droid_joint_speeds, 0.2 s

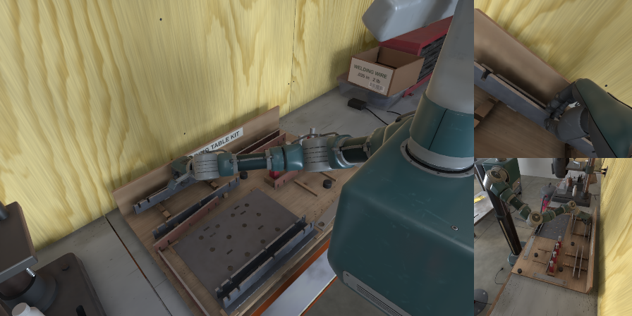R joints 51 15 -66 73 1 -60 67, 708 1 80, 31 -2 -95, 95 -6 31, 0, tips 15 38 124, 24 53 125, 6 53 125, -9 41 57, -21 40 52. Torso joints 795. Base. Camera 22 350 749, 58 -53 -62, -70 -71 -6

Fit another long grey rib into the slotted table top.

[0.11, 0.18, 0.03, 0.58, 0.24, -0.49, -0.11, 1.00, 0.000, 0.000, 0.000, 0.000, 0.000, 0.000, 0.000, 0.000, 0.000, -0.002, 0.004, -0.005, -0.001, 0.004, -0.005, 0.000, 0.000, 0.000, 0.00]
